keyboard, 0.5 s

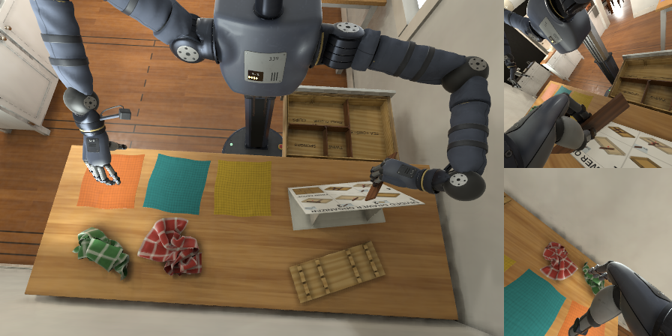R -415 705 237, 0 100 0, -5 0 -100, 96, tips 15 -12 123, 21 106 124, 4 106 125, -13 107 122, -28 104 102. L 425 711 201, 0 100 0, 79 0 -62, 1, tips 16 -37 124, 22 -53 125, 4 -52 125, -13 -51 121, -28 -49 109. Base. Camera 1202, 1 95 30, 100 -1 0

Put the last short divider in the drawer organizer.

L> x1 thumb -2 1 0 little 1 0 0 B -157 0 0.1
